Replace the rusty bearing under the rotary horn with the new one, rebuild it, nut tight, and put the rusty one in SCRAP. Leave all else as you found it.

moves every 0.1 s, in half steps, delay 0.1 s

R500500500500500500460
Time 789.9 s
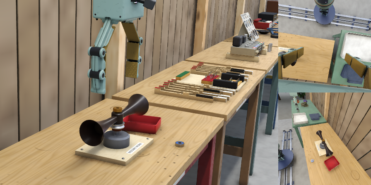C515 R491569524500600500462500408176e590426500

R500504512500502500460
R500508535500506500460
R497514562500522500460
R497518585500544500460
R496522599500560500460
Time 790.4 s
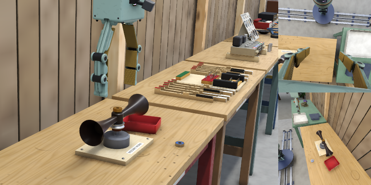C515 R490571536500600499446499416120e587427505

R497524605502566500460
R497526607504568501460
R497526607504570499461
R499526608504570499500
R497526607504570499500
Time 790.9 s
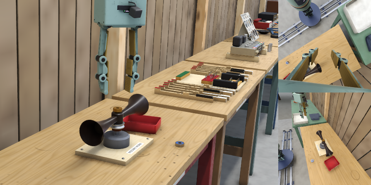C515 R489578562500600498409500459055e580431516

R499526606504570501500
R497528605506570501500
R497528605506570499500
R495528605504570499500
R497530607504570501500
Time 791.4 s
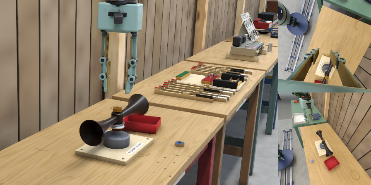C515 R488586593501600498405501531052e570440536

R499530606506570501500
R498530603506570499500
R495532605504570499500
R495534605504570501500
R498536603506570501500
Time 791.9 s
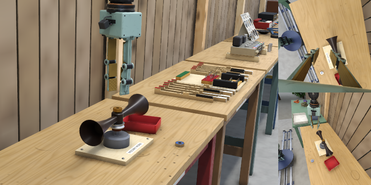C515 R488594622501600498444502583052e563451554

R496538603506570501500
R496540603504570501500
R496544599504566501500
R498548591506558501500
R497548571506542501500
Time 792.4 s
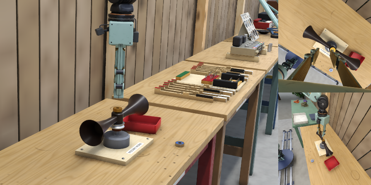C515 R487606649501600498504502600052e557466573

R498540544506522501500
R498528522
hold
R500502500
R498500500502500500500
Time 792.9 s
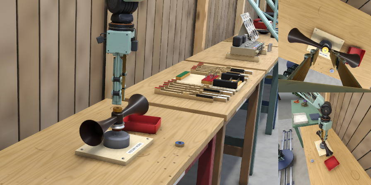C515 R487612655500600500514500599052e555470578

R498500500
hold
R500506500
R497520504
R497532506
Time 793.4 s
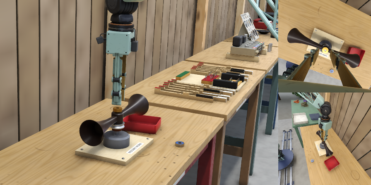C515 R487613655500600500514500599052e555471578

R497534504
R500528502
R500524502
R500516500
R500508500
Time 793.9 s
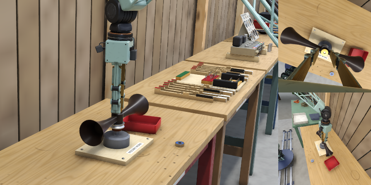C515 R486621656500600500514500599052e553474581

R500500500
R500500500500500500468
hold
hold
hold
hold
